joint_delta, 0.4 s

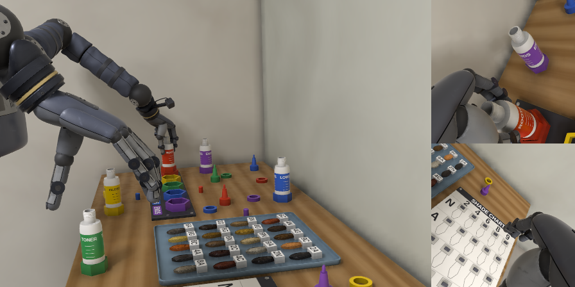R joints 88 93 -84 136 -104 60 -150, 406 -315 238, 0 0 -100, 96 30 0, 96, tips 15 -12 123, 21 106 124, 4 106 125, -13 107 122, -28 104 102. L joints 26 109 -66 104 49 -40 96, 336 669 104, 0 0 -100, -46 -89 0, 34, tips 16 -21 125, 24 -70 125, 7 -70 125, -10 -43 56, -22 -42 51. Torso joints 764. Base. Camera 573 -849 395, -5 98 -18, 100 4 -5

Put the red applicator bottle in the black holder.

L499486491492481503514485t502475493i498512497m499512496r500501500l500500500
